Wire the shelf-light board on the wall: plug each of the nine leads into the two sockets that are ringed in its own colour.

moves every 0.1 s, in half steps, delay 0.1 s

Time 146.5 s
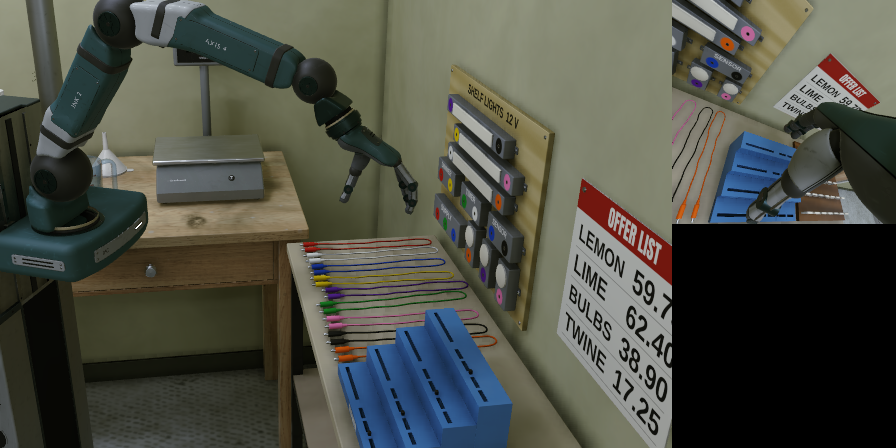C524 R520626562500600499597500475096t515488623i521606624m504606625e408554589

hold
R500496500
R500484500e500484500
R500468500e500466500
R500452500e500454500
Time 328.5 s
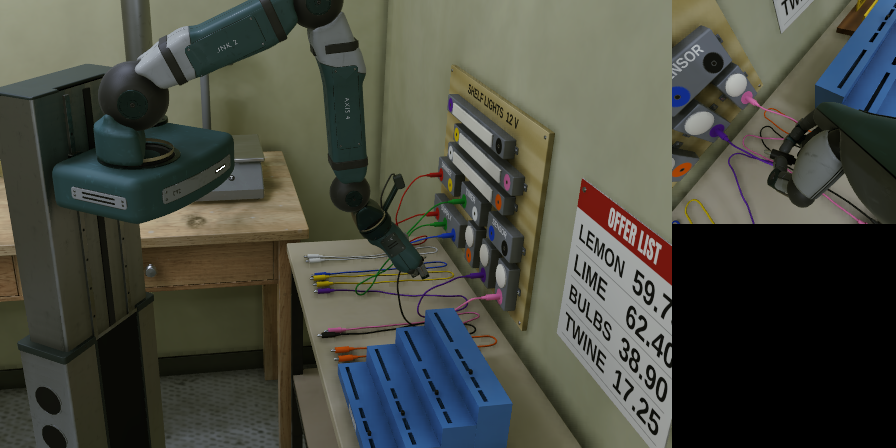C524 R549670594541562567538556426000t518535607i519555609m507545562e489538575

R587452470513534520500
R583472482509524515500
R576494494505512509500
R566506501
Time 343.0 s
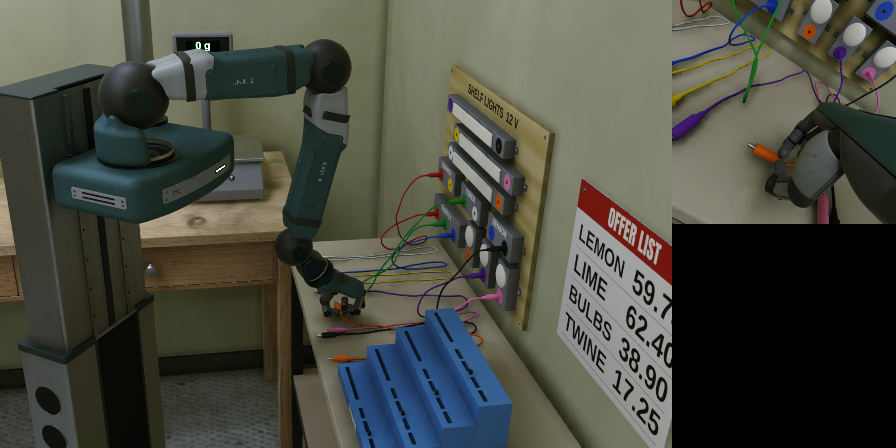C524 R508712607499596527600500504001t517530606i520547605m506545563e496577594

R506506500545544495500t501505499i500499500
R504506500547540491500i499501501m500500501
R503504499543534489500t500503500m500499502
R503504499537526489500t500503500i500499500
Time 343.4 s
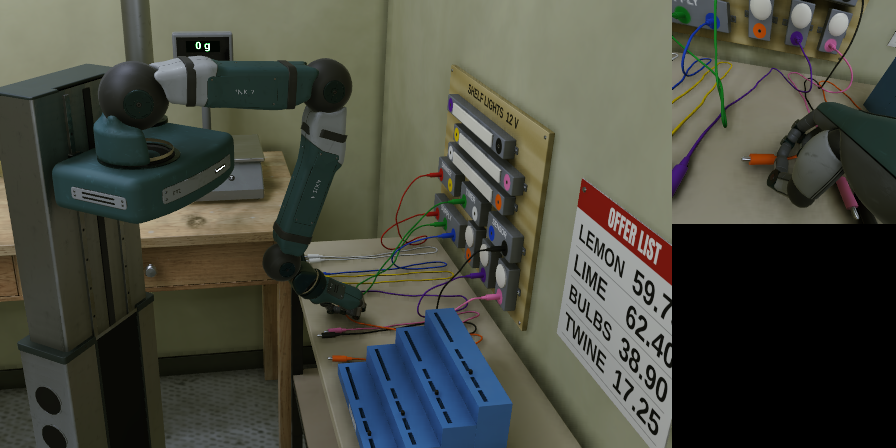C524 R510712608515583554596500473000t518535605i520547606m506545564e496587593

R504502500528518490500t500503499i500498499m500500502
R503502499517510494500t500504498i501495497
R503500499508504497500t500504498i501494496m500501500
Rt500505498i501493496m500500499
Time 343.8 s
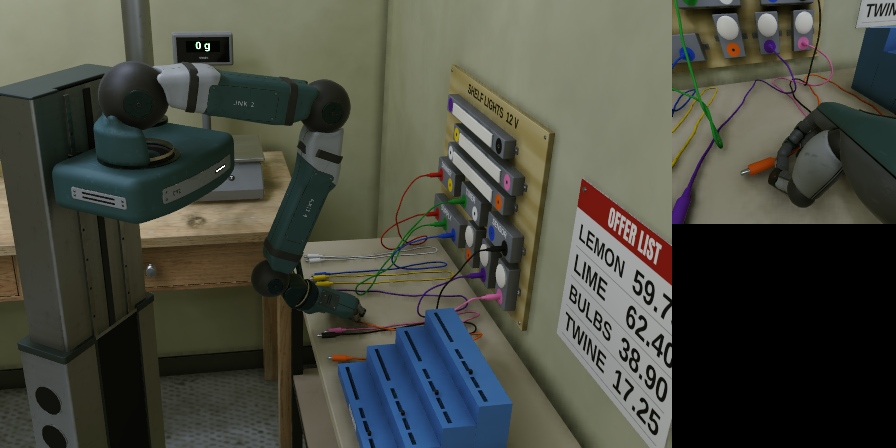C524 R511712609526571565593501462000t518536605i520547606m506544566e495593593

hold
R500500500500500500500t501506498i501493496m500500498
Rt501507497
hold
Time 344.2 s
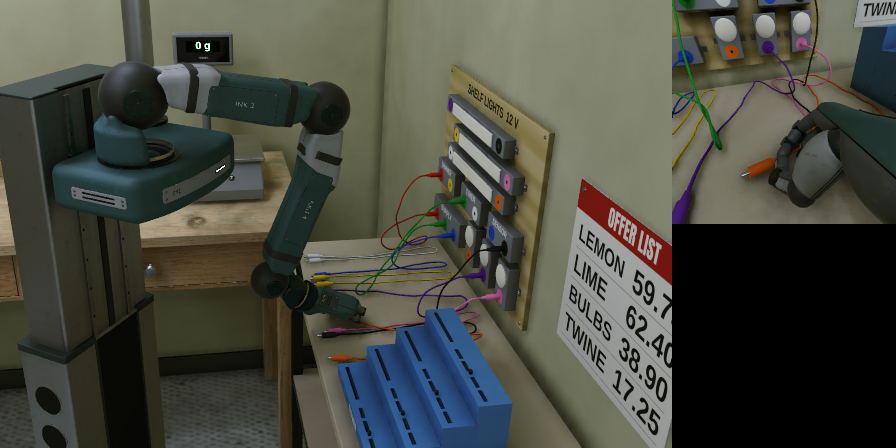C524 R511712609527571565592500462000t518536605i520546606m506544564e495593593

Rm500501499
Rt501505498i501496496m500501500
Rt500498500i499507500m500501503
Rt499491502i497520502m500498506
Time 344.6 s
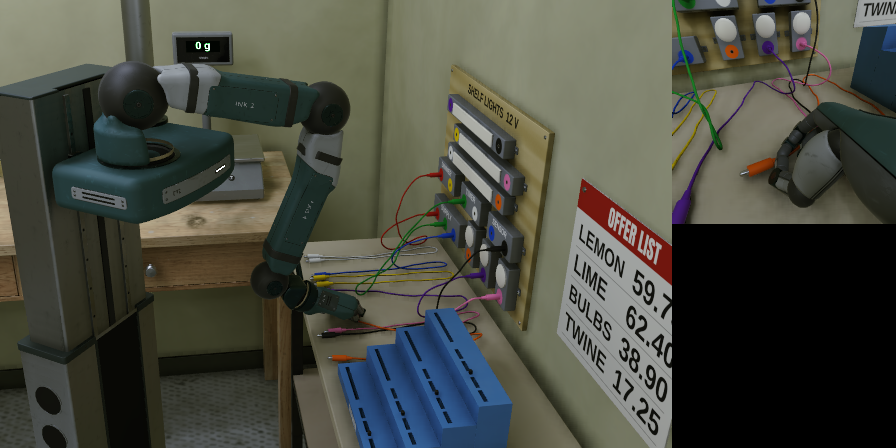C524 R511712609527571565592500462000t518536605i520547606m506545563e495593593

Rt499488502i497522502m500498509
Rt499488501i497522501m500499504
Rt500492500i498517500m500500502
Rt500497500i498513500m500500503
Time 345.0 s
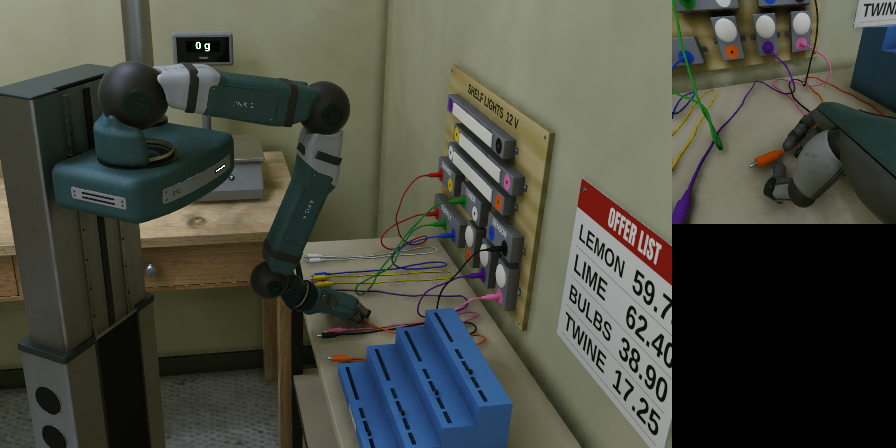C524 R511712609527571565592500462017t517524607i517569607m506544571e495593593

Rt500499500i499509500
Ri499505501
hold
Ri499500502
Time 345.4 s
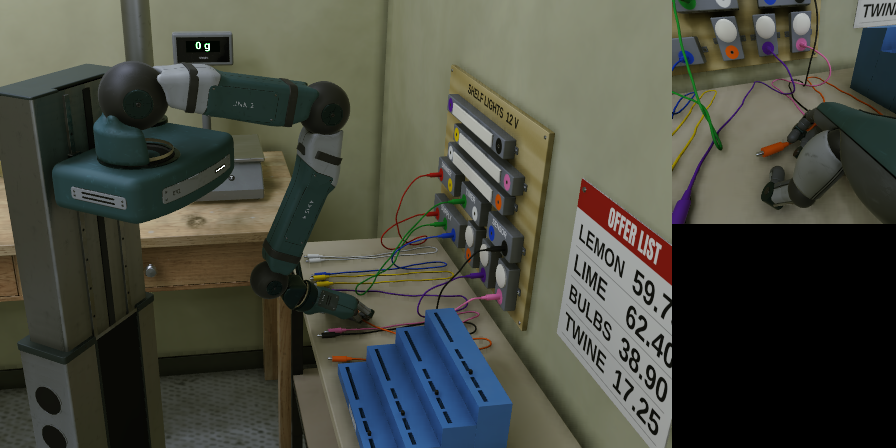C524 R511712609527571565592500462023t517522606i516577606m506543574e496593593

Ri499499502
Ri499498502
Ri500498502
Ri500497502
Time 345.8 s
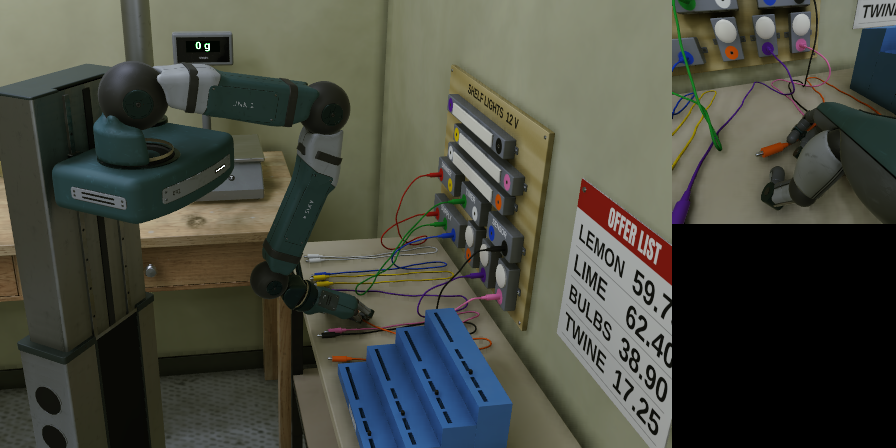C524 R511712608527571565592500462023t517522606i516576607m506543574e496593593

Ri500496501
hold
Ri500496500
hold
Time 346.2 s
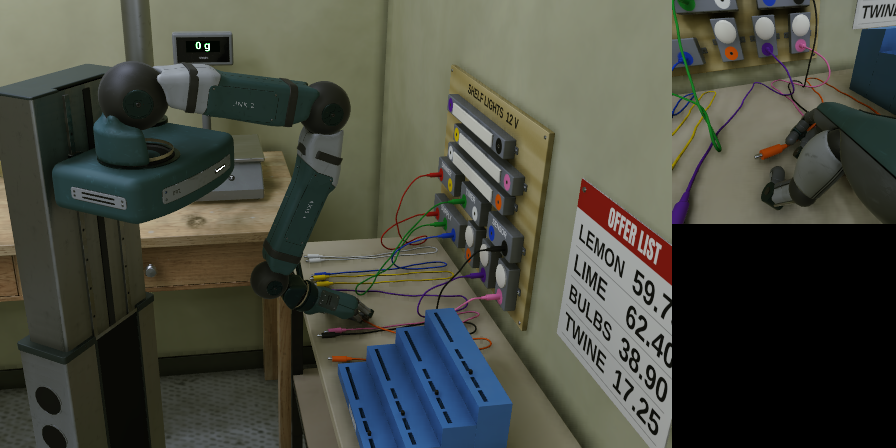C524 R512712608527571565592500462021t517522606i516574608m506543574e496593593

Ri500497500
Ri500497500
hold
hold
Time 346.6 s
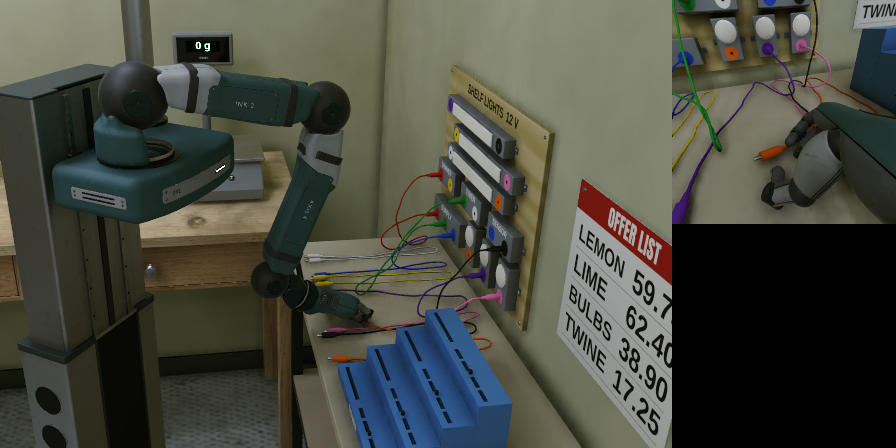C524 R511712609527571565592500462020t517522606i517571608m506543574e496593593

Ri500498500
hold
hold
hold
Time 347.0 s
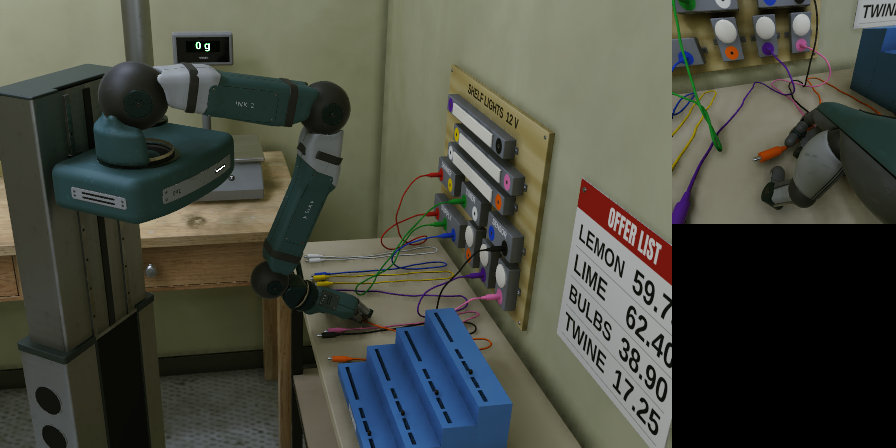C524 R511712609527571565592500462020t517522606i517571608m506543574e496593593

Ri500499500
hold
Ri499500500
hold
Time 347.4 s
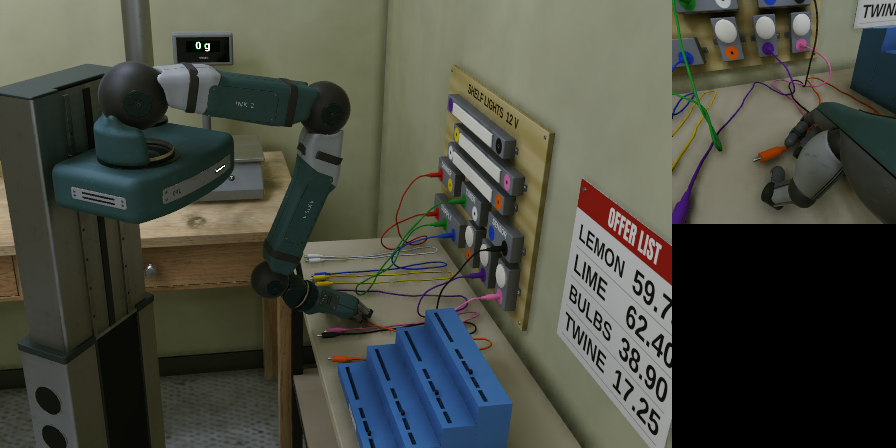C524 R511712609527571565592500462020t517522606i517570608m506543574e496593593

hold
hold
Ri499500500
Ri499501500
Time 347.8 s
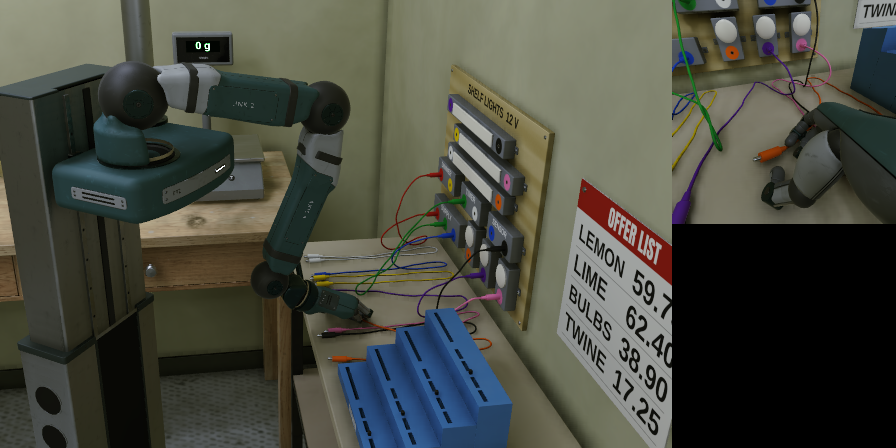C524 R511712609527571565592500462020t517522606i517571608m506543574e496593593

hold
hold
hold
hold
hold
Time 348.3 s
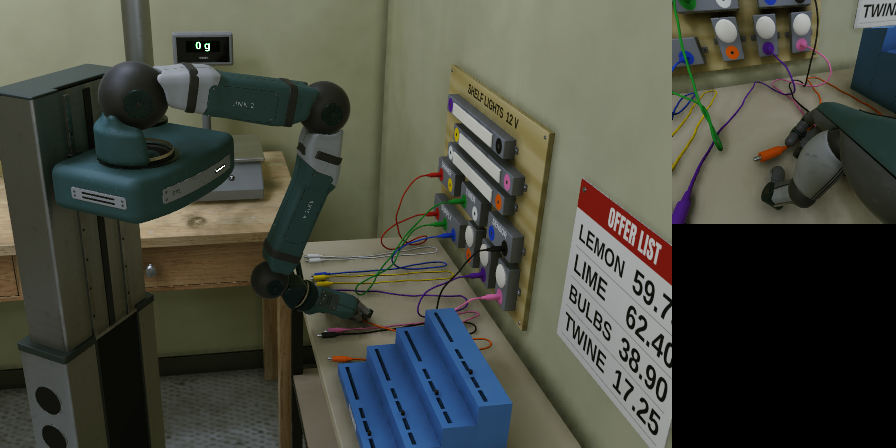C524 R511712609527571565592500462020t517522606i517571607m506543574e496593593

hold
hold
Ri499501501
hold
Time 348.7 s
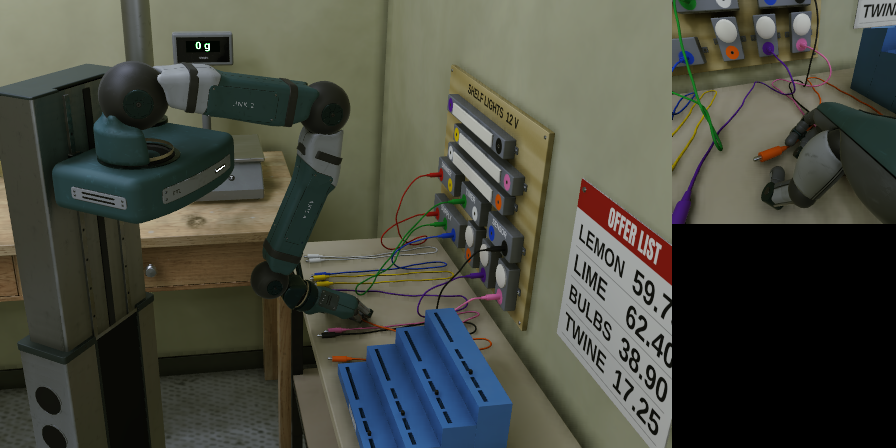C524 R511712609527571565592500462020t517522606i517571607m506543574e496593593

hold
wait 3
Ri499502501
hold
hold
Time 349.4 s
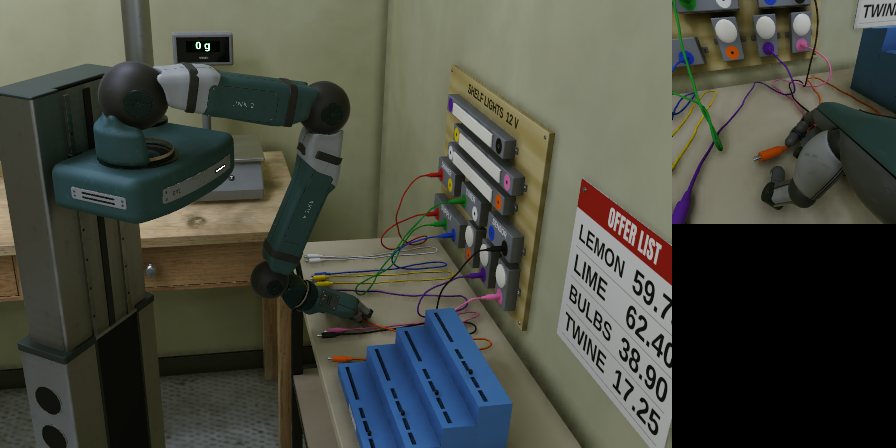C524 R511712609527571565592500462020t517522606i517571607m506543574e496593593

hold
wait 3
R500480500497498501500t500501500i500500501
R501460503490494503500t500503499i500497499m500500499
R504462506475482503500t500503500i500497500m500500501
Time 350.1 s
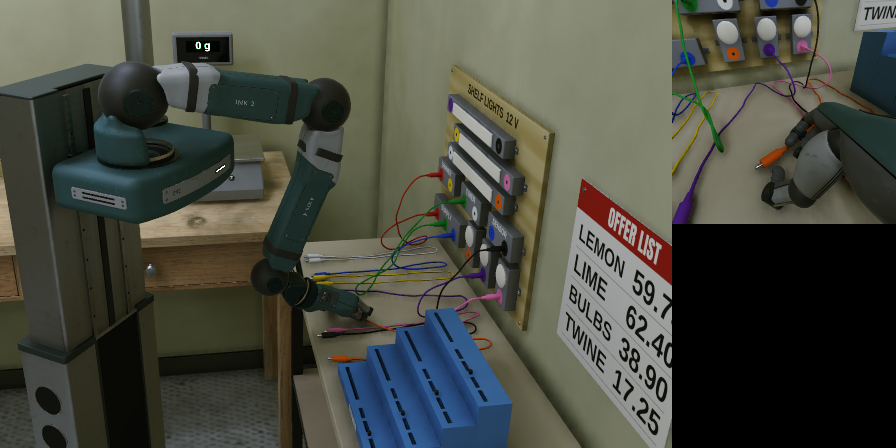C524 R511708609525573564593500464019t517523606i517571608m506543574e496588593

R504480510459470505500t500503499i500497498m500500499
R508492512450460506500t500501500i500499500m500500501
R508496512448454507500t500501499i500497499m500500499
R507498514449452508500t501504499i501494499m500500497
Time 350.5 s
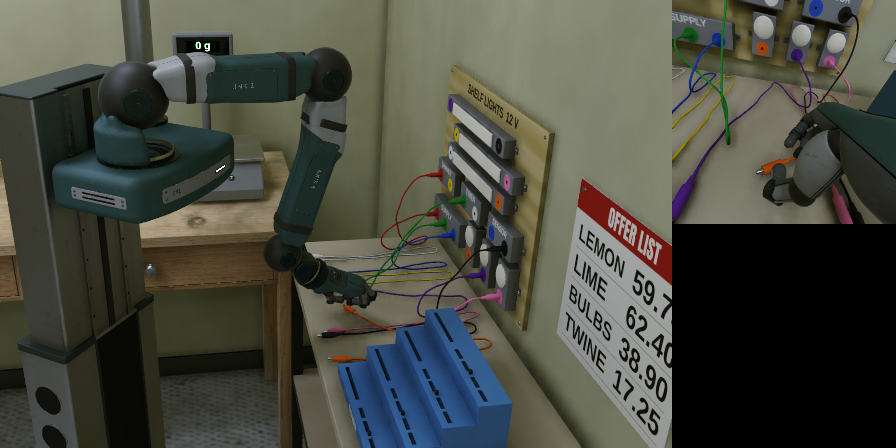C524 R512706610509591541599495490015t517526606i517568607m506543574e495575594

R506498513456454508500t501500500i500499500m500501500
R505504509467464506500t500499501i499502501m500500501
R502508505481478505500i499504501
R501506503490490503500m500500501
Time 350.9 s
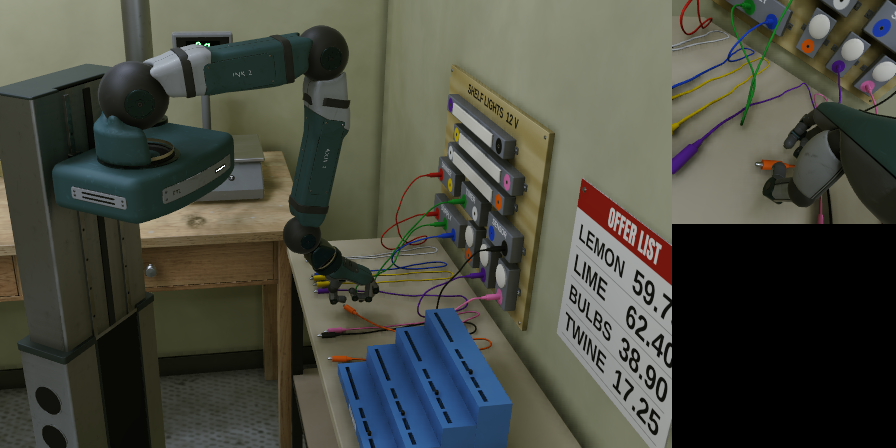C524 R513707611497598518599500516015t517526606i517568607m506543574e494568596

hold
R500500500
hold
R500504500
R498518499501500498500
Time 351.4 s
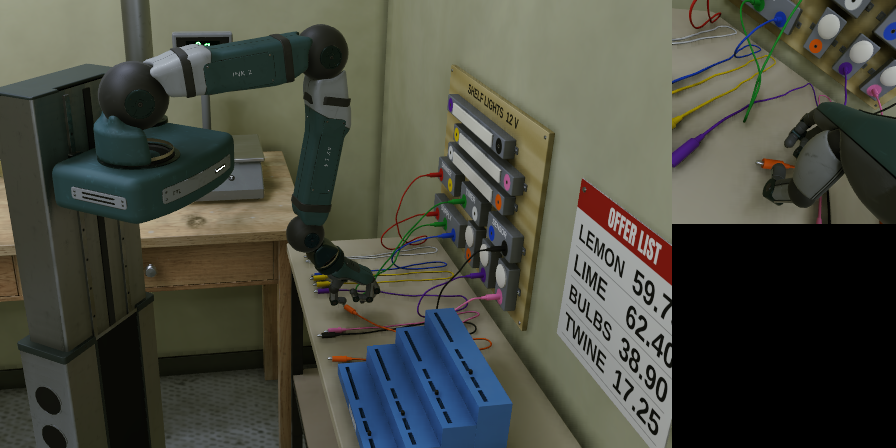C524 R513708611496598517598501518015t517526606i517569608m506544574e494568596

R496530499
R496528499
R498516499
R500506500
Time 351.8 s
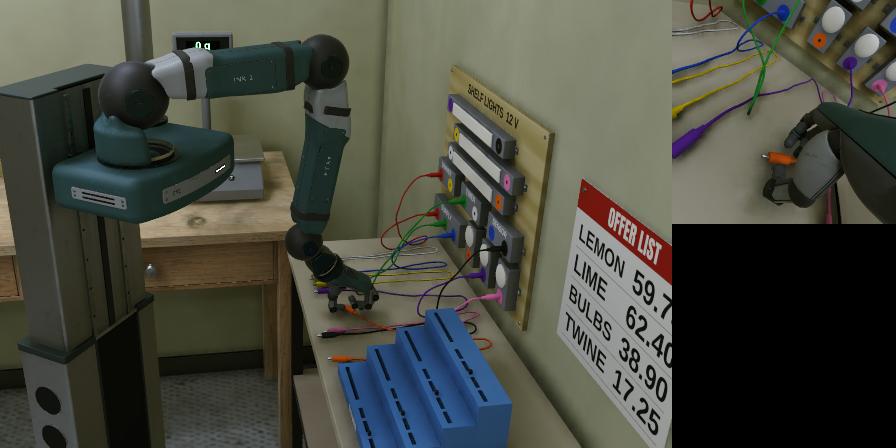C524 R512713611497598517598500518015t517526606i517569608m506544574e495574597

R500502500
hold
hold
Rt501505500i501495500
hold
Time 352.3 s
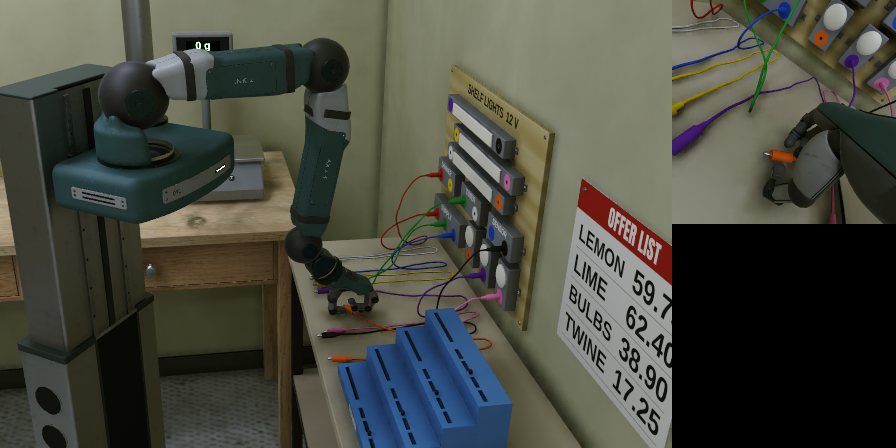C524 R512713611497598517598500518015t517526606i517569608m506544574e495574597

hold
Ri500495500
Ri500495500
Rt500501500i500495500
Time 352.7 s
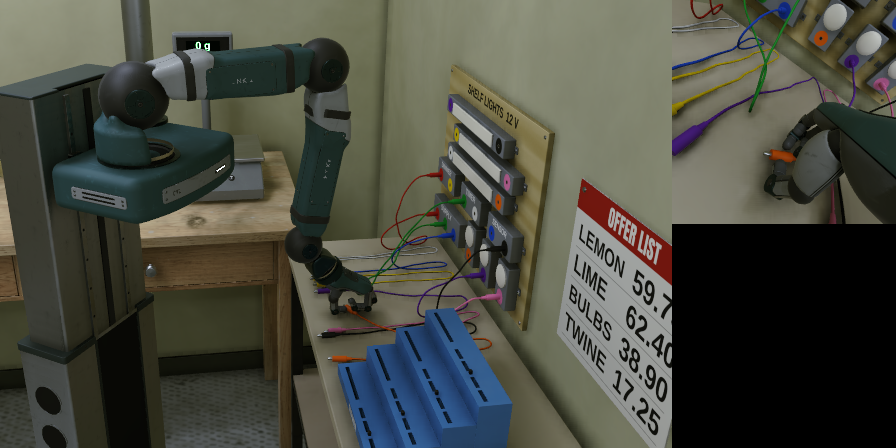C524 R512713611497598517598500518007t518531606i518563608m506544574e495574597

Rt500502500i501495500
Rt500503500i501495500
Rt500502500i500499500
Rt500503498i500497498m500500499
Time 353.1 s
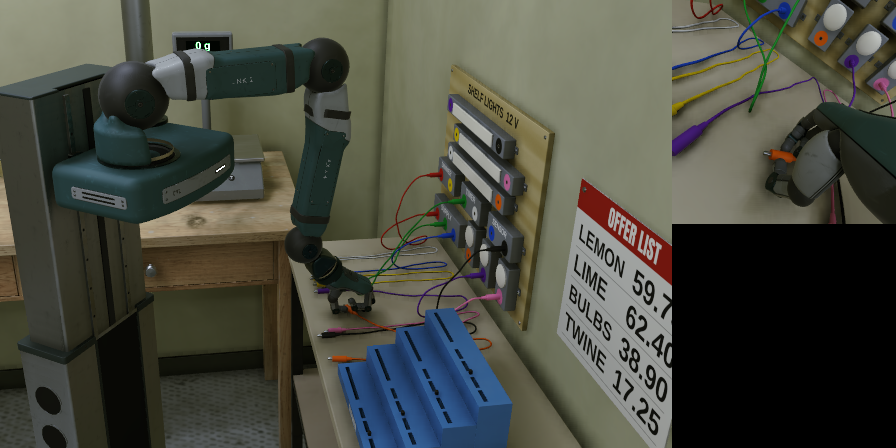C524 R512713611497598517598500518003t518532607i519558608m506544574e495574597

Rt501506496i501494496m500500497
Rt501509495i502491494
Ri502493496m500500497
Rt500509496i501491496m500500497
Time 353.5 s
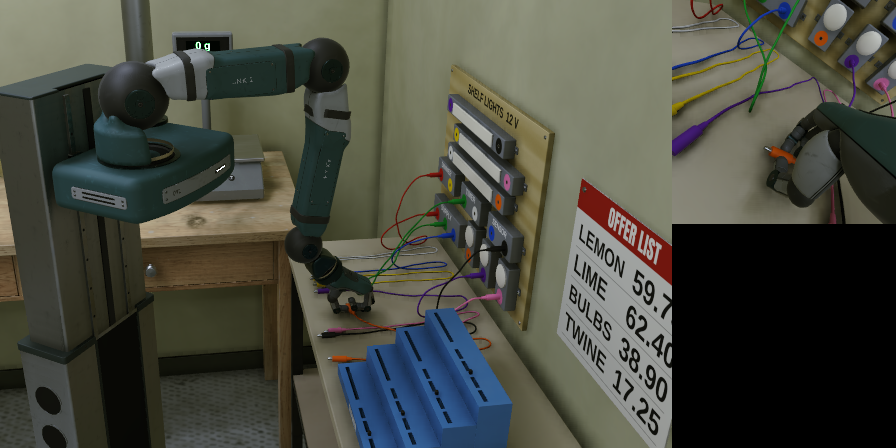C524 R512713611497598517598500518001t518534605i519556606m506544571e495574597

Rt500508497m500500497
Rt500508497i501491496m500500497
Rm500500497
hold
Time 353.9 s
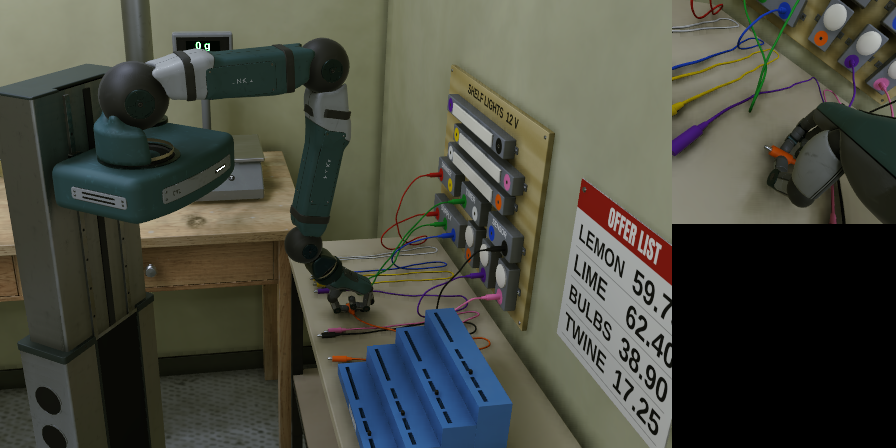C524 R512713611497598517598500518000t518535606i519556607m506544568e495574597

R500500500504506500500m500500497
R500502500511514500500
R498502499521526502500
R499502497527534502500i501493496m500501498
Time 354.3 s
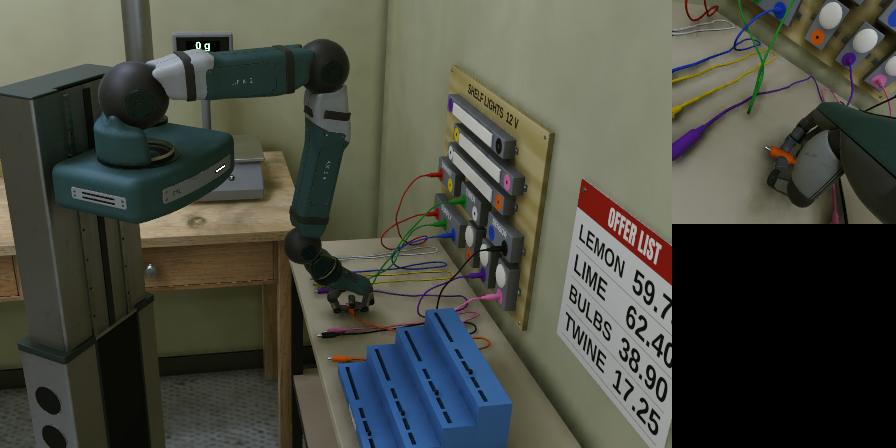C524 R512713611498597523599499511000t518535606i519556607m507544565e495576596

R499502497535538499500
R498504499538538496500
R496504499543538494500
R496504499544536492500
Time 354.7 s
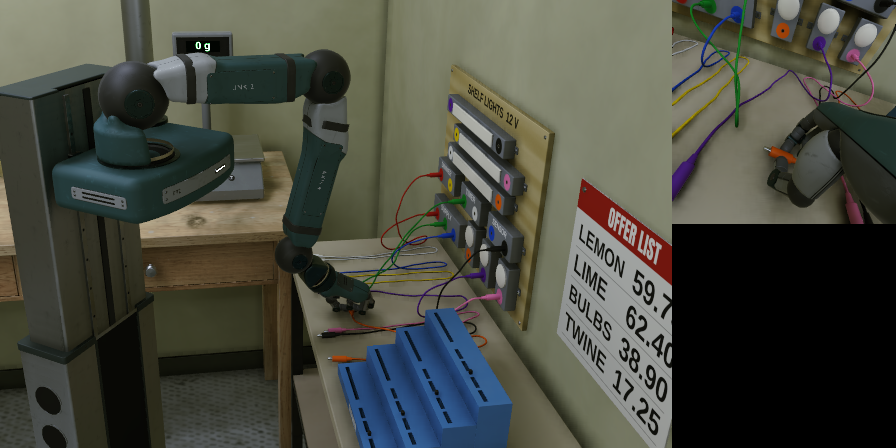C524 R513713612508589546599499485001t518535606i519556607m507545563e495583596

R499504497539528490500
R499504497532520491500
R498504499522514494500
R498504499515508495500
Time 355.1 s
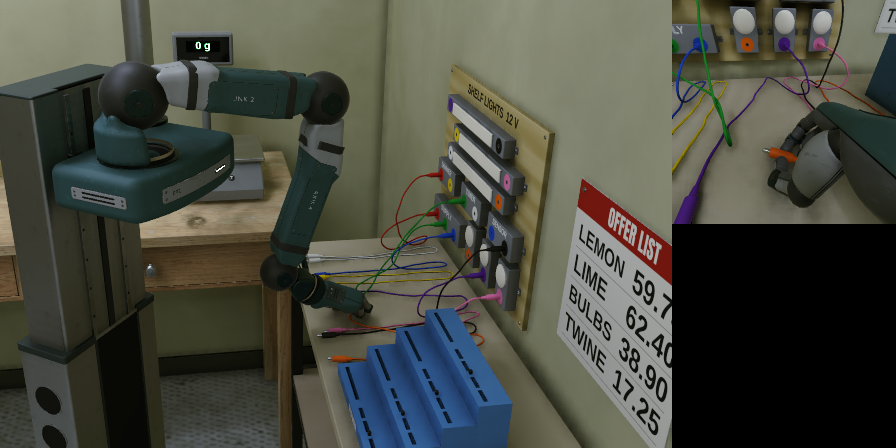C524 R513712612523574564594500467001t518535606i519556607m507545563e495591595

hold
hold
hold
Rt502514492i502488493m500500501
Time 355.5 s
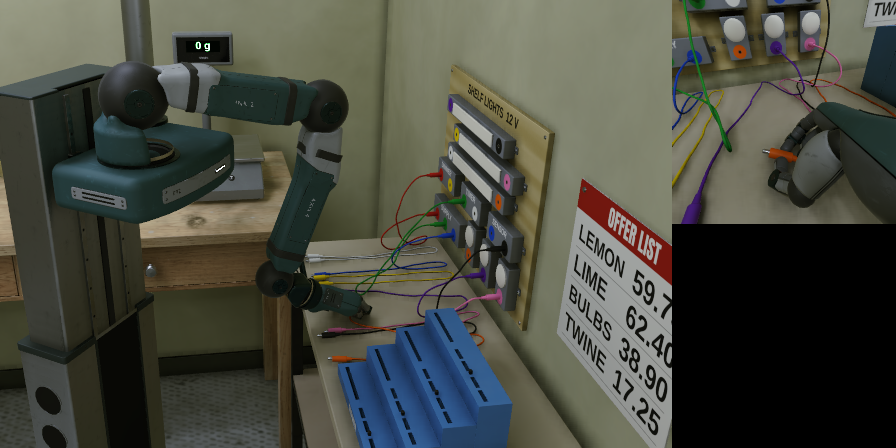C524 R513712612525570566593500464001t517535606i519556607m507545563e495593595

Rt503521486i504481488
Rt504523484i504480486
Rt504524484i503479486m500500499
hold
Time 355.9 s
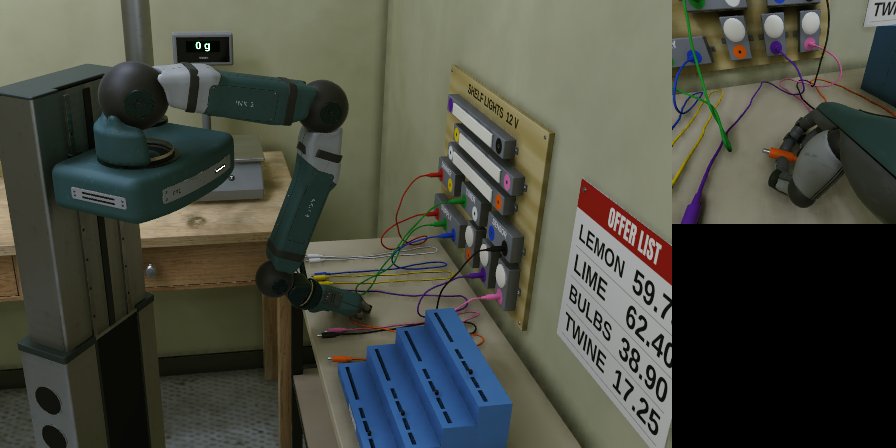C524 R513712612526571566593500464000t517535606i519555606m506545564e495593595

hold
R500500500
hold
hold
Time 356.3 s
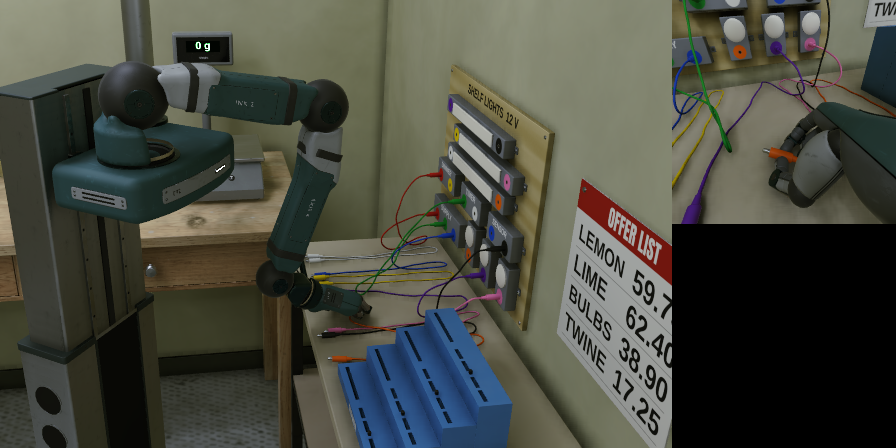C524 R513712612525571566593500464000t517535606i519555607m507545563e495593595

hold
R500500500
hold
hold
hold
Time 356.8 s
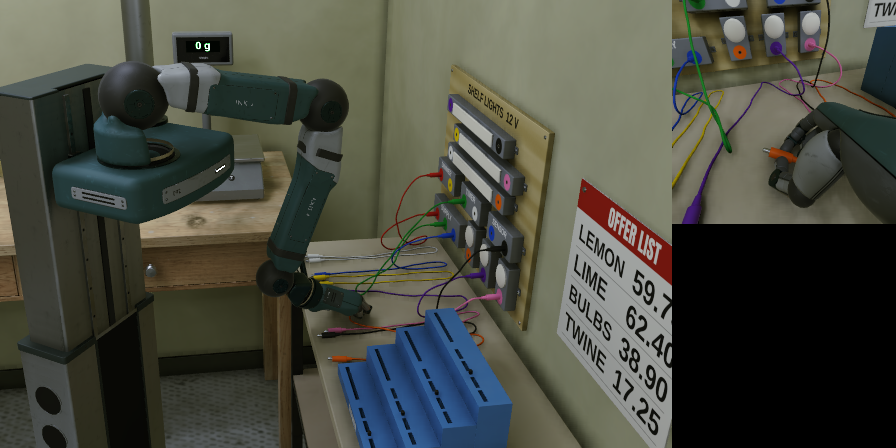C524 R513712612525571566593500464000t517535606i519555607m507545563e495592595

hold
Rt502513493i502489494
Rt501500500i500499500
Rt500498500i499502500
Rt500496500i498504500
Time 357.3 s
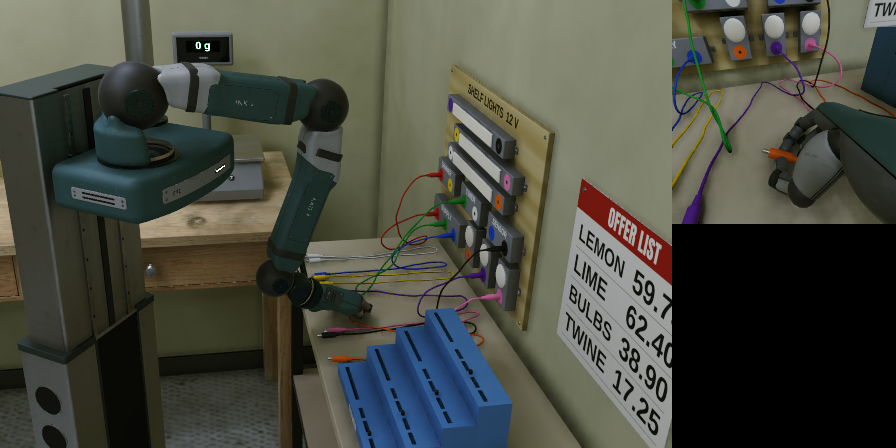C524 R513712612525571566593500464001t517534607i520556608m507545563e495593595

Rt500492499i499508499m500499503
Rt500492500i499509500m500499506
Rt500497500i499506500
Rt500501500m500500506
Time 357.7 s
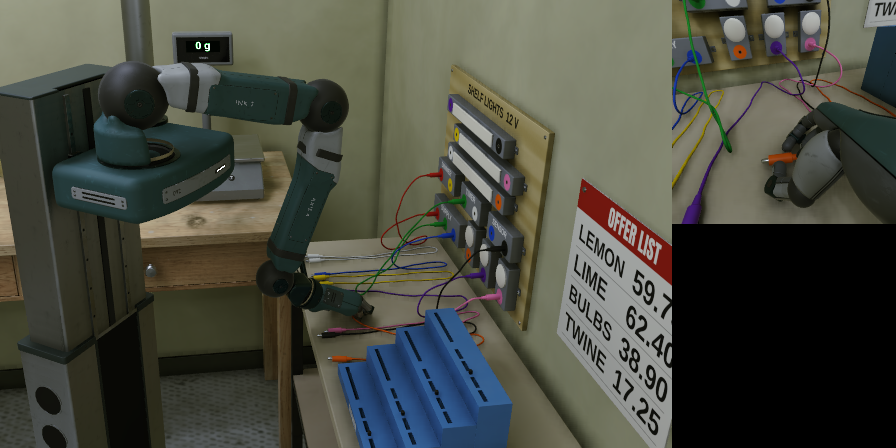C524 R513712612525571566593500464013t517526606i518565607m507544567e495593595

Rm500500506
hold
hold
Rm500500502
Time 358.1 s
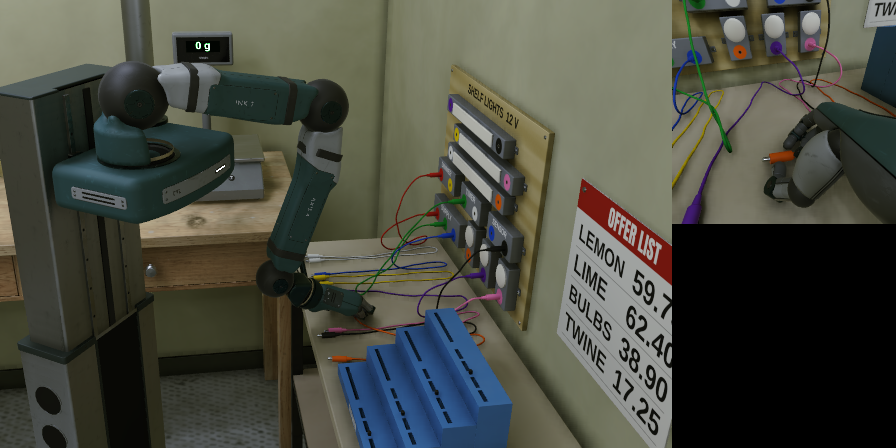C524 R513712612525571566593500464011t517528606i517566607m507543573e495593595

Rm499500502
hold
Rm499501502
R499500502i500499500m500501501
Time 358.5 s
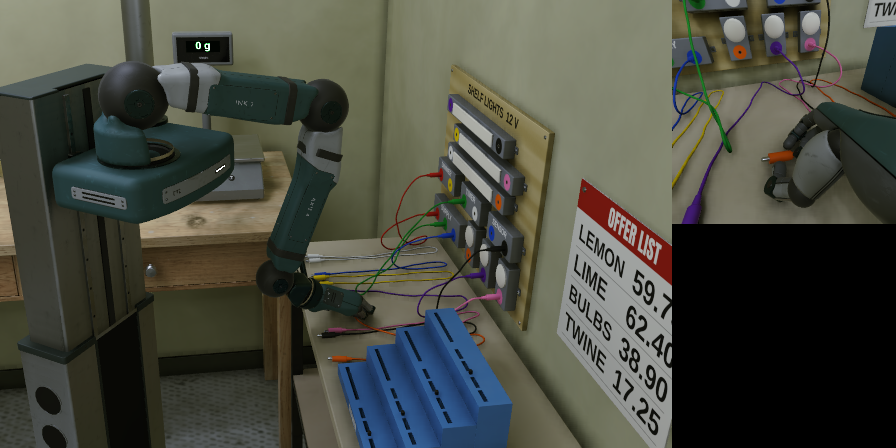C524 R513712612525571566593500464011t517528606i517566607m506543575e495593595

R498500506500498500500
R498498510
R499498508500498500500
R499500504
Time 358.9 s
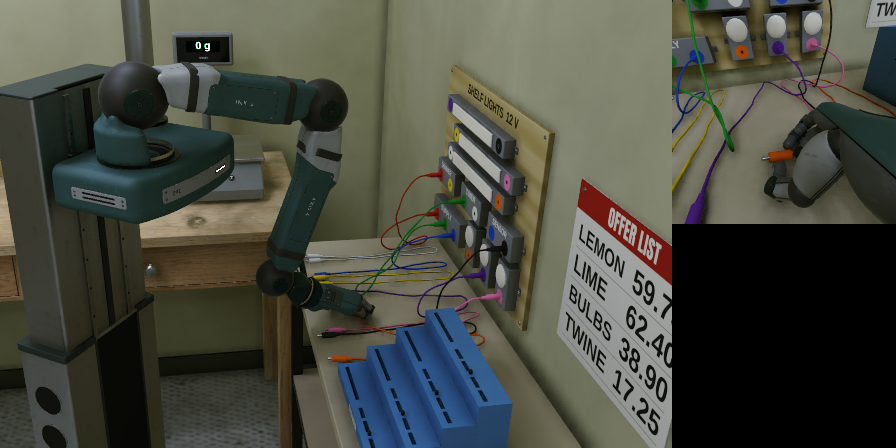C524 R513712614525571566594500465011t517528606i517565608m506544575e494592596

hold
hold
hold
Rt501505500i501495500m500500499
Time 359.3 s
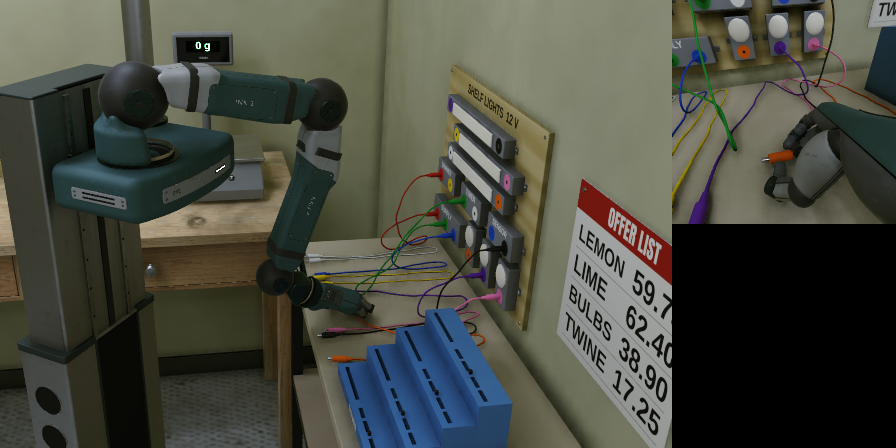C524 R513712614524571566594500466011t517528606i517565608m506544575e494592596

hold
hold
Rt500501500i499500500
Rt500500499i500498499
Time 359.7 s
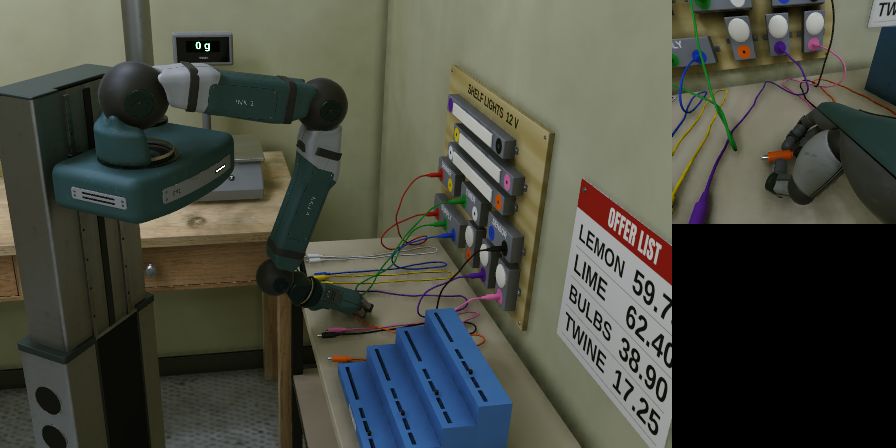C524 R513712614524571566594500466005t518532606i518561608m506544574e494592596

Rt500501498i500496498m500500497
Ri501495498
Rt500502499m500500497
Rt500502500m500500497
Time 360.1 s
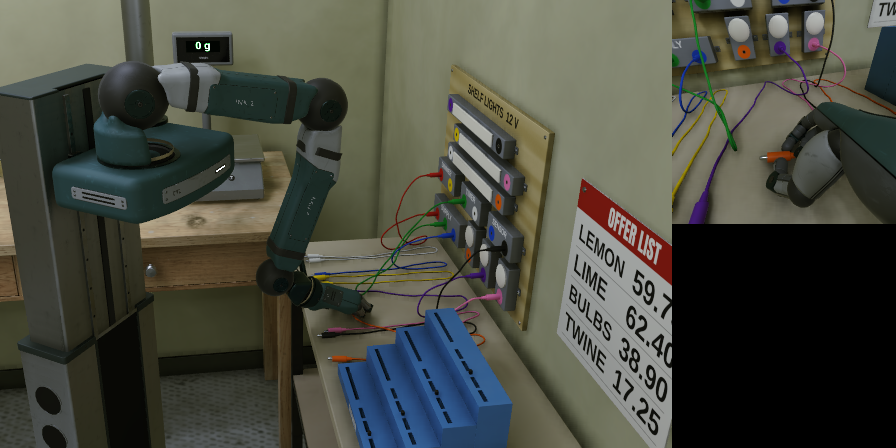C524 R513712614524571566594500466003t518533605i518559607m506544571e494592596

Rt500502500i500497500m500500497
Rt500502500m500500497
Rt500503499m500500497
Rt501504499i501496499m500500497
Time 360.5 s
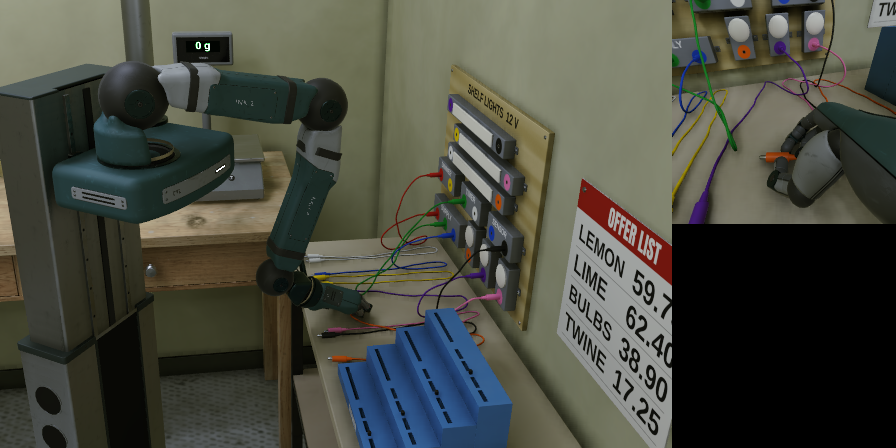C524 R513712614524571566594500466002t518534606i518558607m506544568e494592596

Rm500500497
Rm500500497
Rt500504499i501495498m500501498
hold
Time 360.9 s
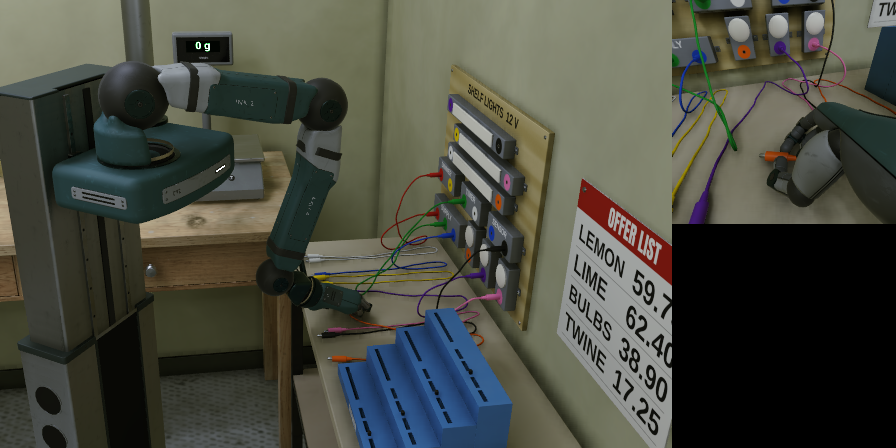C524 R513712614524571566594500466001t518534606i519557608m506544564e494592596

Rm500501499
hold
Rt500508496i501493496
Rt500511494i501490494m500500501
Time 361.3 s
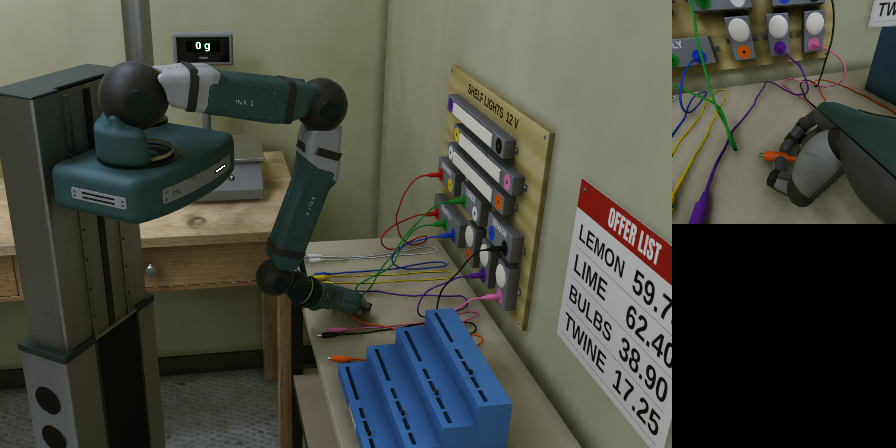C524 R513712614524571566594500466001t518534606i519557608m506545563e494592596

Rt501512494
Ri502489494m501500500
Rm500500499
hold
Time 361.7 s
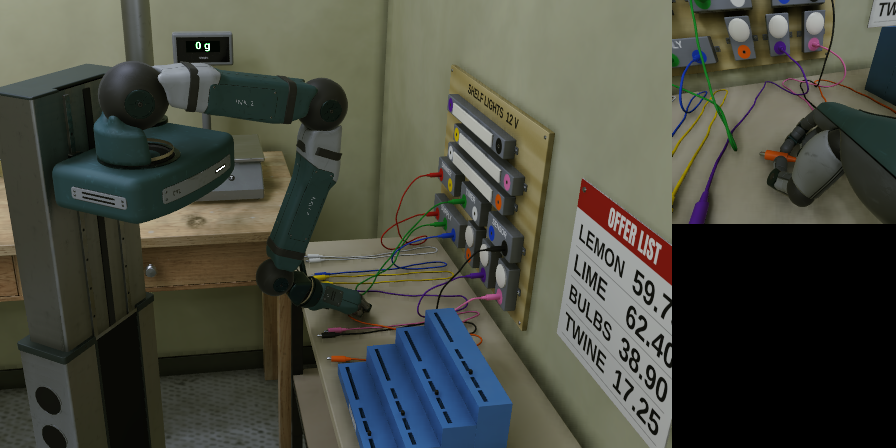C524 R513712614524571566594500466001t518535606i518557608m507545563e494592596

hold
R500476500
R504452501502502501500
R520438508513510512500
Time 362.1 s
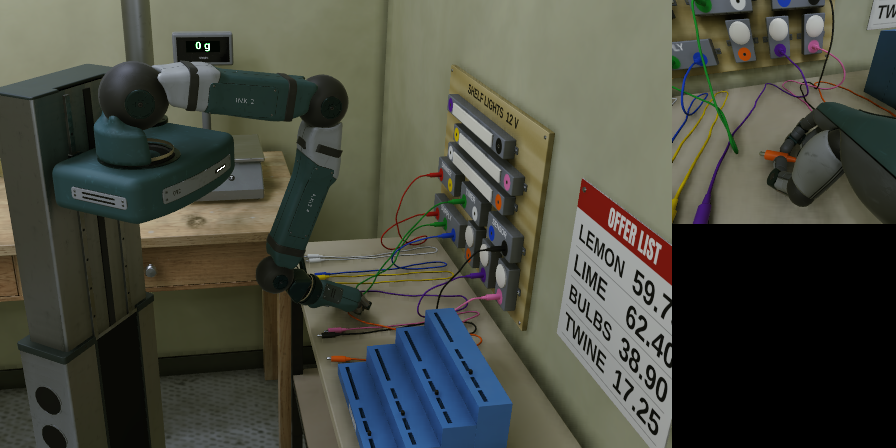C524 R513707614525570567594500465001t518535607i518557608m506545563e495588596

R538440518523522522500
R557452525533530531500
R565468531537536536500t501515491i503487491
R571476533538540539500t501517490i503485490
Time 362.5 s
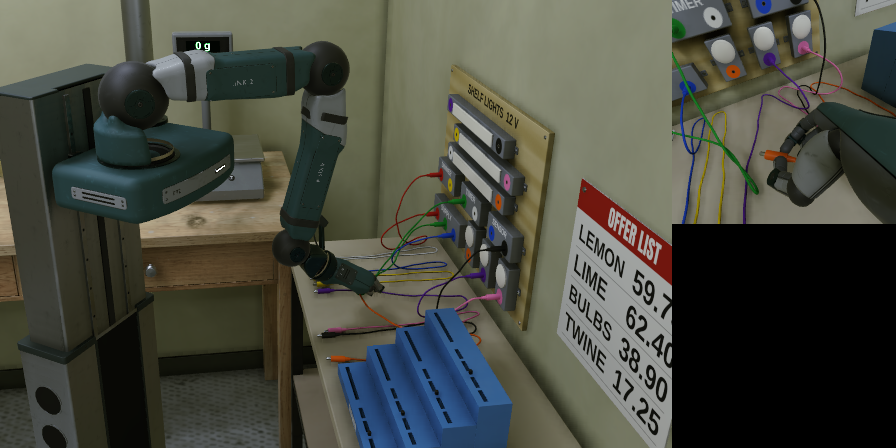C524 R523697619526560576583527450001t518535607i518557608m506545563e494573597

R572476531536542538500t502519488i504482488
R572476531534544538500t502521486i504480486
R572476531532546539500t502523484i504479484
R572476531532548539500t503525483i505478483
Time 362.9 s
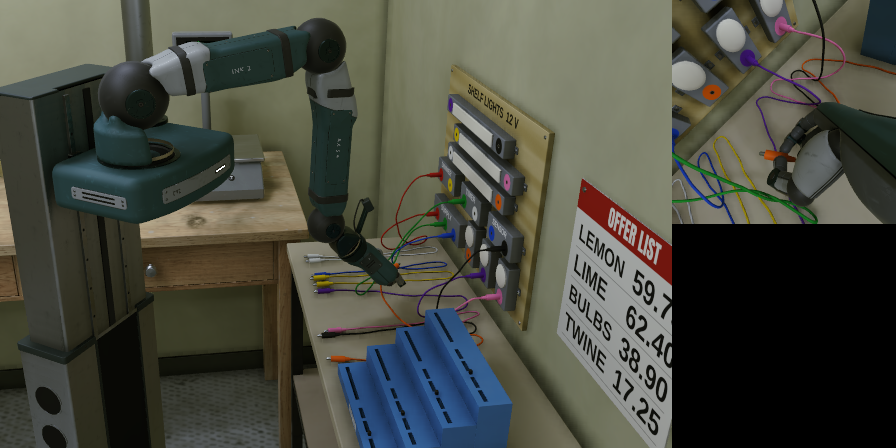C524 R538692627535549580553560440001t518535607i519557608m506545563e492564598

R572476529528550537500
R577482529524546531500t503524482
R582488527518540525500
R578500521510526517500
